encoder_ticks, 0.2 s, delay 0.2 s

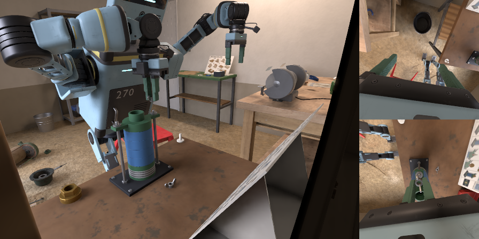R joints 137 38 -90 113 -69 95 -25, 423 -143 268, 1 0 -100, 98 19 1, 19. L joints -2 132 42 99 127 -91 34, 455 335 349, 0 0 -100, 0 -100 0, 110. Torso joints 419. Base. Camera 935 -556 422, -65 68 -34, 73 68 -2
3611,2480,1019,3334,1261,3128,1766,19,2031,3549,2527,3173,3497,1013,2434,110,419,0,0,2048

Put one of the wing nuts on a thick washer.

3598,2481,1013,3341,1246,3118,1769,9,2031,3550,2527,3172,3497,1013,2434,110,419,0,0,2048
